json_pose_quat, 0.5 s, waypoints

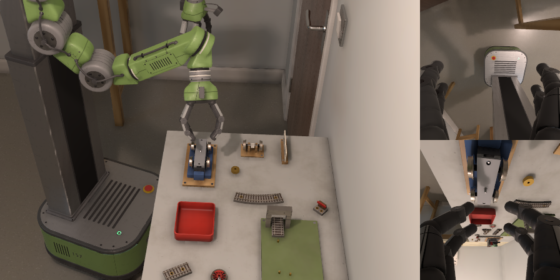R 534 -206 117, 27 -53 -80, 89 46 0, 42, tips 19 -29 147, 18 29 147, -18 29 147, -18 -29 147. L 350 169 160, 0 0 -100, 0 -100 0, 126, tips 18 74 147, 18 -74 147, -18 -74 147, -18 74 147. Base. Camera 982 -1265 1148, -28 69 -67, 93 38 1
{"right": {"position": [0.534, -0.206, 0.117], "rotation": [0.269, 0.495, 0.810, -0.165], "gripper": 0.042, "thumb": [0.019, -0.029, 0.147], "index": [0.018, 0.029, 0.147], "middle": [-0.018, 0.029, 0.147], "ring": [-0.018, -0.029, 0.147]}, "left": {"position": [0.350, 0.169, 0.160], "rotation": [0.000, -1.000, 0.000, 0.001], "gripper": 0.126, "thumb": [0.018, 0.074, 0.147], "index": [0.018, -0.074, 0.147], "middle": [-0.018, -0.074, 0.147], "ring": [-0.018, 0.074, 0.147]}, "base": [0.000, 0.000, 0.000]}

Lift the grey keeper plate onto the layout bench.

{"right": {"position": [0.527, -0.206, 0.117], "rotation": [0.266, 0.547, 0.771, -0.190]}, "left": {"position": [0.350, 0.170, 0.160], "rotation": [0.000, -1.000, 0.000, 0.000]}}
